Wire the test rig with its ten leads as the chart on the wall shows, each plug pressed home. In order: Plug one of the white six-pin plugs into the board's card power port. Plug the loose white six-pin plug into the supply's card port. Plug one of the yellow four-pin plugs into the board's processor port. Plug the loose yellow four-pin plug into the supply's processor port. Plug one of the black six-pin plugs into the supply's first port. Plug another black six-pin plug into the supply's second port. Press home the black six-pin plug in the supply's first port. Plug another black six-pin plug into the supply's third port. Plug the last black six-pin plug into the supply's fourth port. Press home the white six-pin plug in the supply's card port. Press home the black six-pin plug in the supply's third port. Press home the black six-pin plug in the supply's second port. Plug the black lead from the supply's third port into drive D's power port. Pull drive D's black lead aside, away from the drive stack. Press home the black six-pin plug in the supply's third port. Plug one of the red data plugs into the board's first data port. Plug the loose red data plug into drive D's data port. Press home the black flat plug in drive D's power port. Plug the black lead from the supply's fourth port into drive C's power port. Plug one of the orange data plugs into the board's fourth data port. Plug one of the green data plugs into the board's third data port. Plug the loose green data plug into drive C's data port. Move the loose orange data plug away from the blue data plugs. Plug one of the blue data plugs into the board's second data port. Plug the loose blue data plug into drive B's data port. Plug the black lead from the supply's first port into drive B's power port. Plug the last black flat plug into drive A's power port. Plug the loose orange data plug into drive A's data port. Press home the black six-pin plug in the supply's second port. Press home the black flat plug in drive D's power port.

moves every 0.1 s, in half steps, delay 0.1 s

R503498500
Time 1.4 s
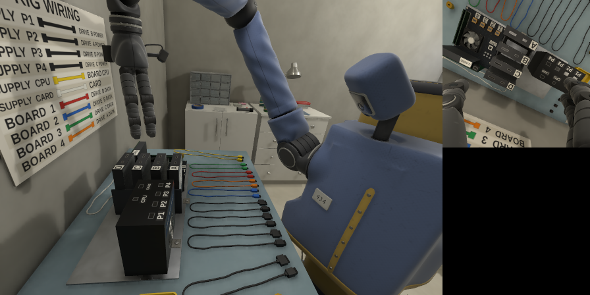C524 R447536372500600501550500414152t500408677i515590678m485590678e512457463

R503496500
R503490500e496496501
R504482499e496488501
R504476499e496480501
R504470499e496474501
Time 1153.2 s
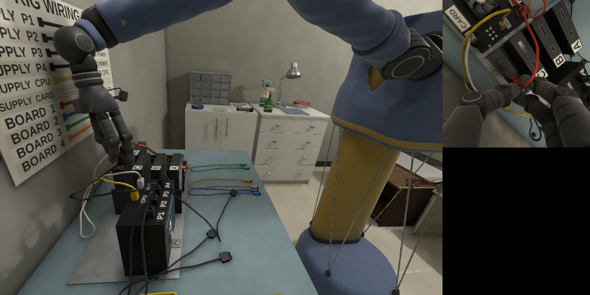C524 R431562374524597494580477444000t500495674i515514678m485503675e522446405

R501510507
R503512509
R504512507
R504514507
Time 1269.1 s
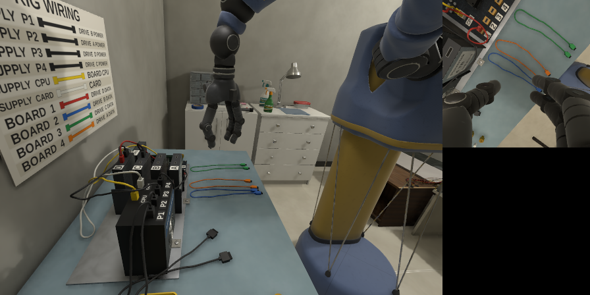C524 R501555400504600504577494563068t500453683i515544683m485543683e580411348

Rt500476494i500528494
Rt500486496
hold
Rt500497499
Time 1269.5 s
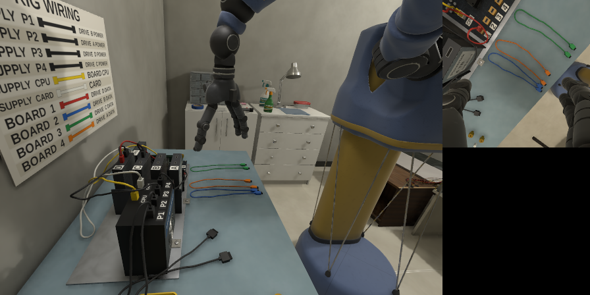C524 R501555400504600504577494563152t500410678i515588679m485589679e580411348

R511510509499492501500t500509500i500491500m500493500
R527536519499478501500t500513500i500488500m500489500
R538556527500466503500t500511499i500489499m500490499
R541562530500462503500t500509499i500489499m500491499
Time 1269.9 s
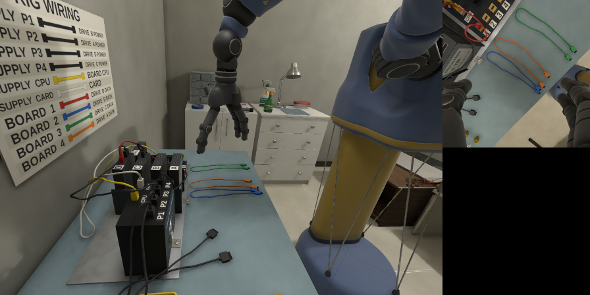C524 R504559401503600504572495569144t500416677i515581679m485582679e579414346

R542560529499464504500t500507500i500488500m500490500
R542558532499464504500t500507500i500487500m500489500e480548486
R542558532499464504500t500506500i500487500m500489500e478548488
R541560530499464504500t500507500i500487500m500489500e475550491
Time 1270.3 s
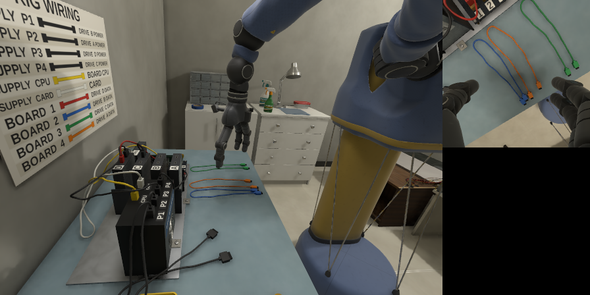C524 R512573407500600504550497586119t500426677i515567678m485570678e577424341

R541560530499464504500t500508500i500487501m500489500
R541560530499464504500t500508500i500487500m500489500
R541560530497464503500t500509500i500488494m500488500
R542560529497464503500t500509500i500488488m500488496
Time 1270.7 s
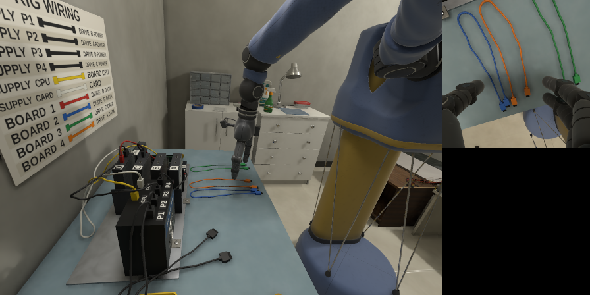C524 R520587414496600502525499597095t500435677i515551678m485556678e572435340

R532544524499472501500t500510500i500488484m500488491
R517518512499486501500t500510500i500489488m500487484
Rt500509498i500490494m500489486
R503496503t500511490i500491498m500490491
